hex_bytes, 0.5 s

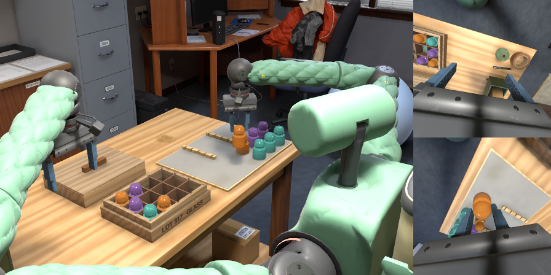R 105 704 1538, 0 100 0, -99 0 -12, 40. L -320 557 967, 0 100 0, -58 0 -81, 110. Base. Camera 883, -1 43 90, 100 2 0

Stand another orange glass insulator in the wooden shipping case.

B34D127D3800800800B937FD806803800800800000800800800
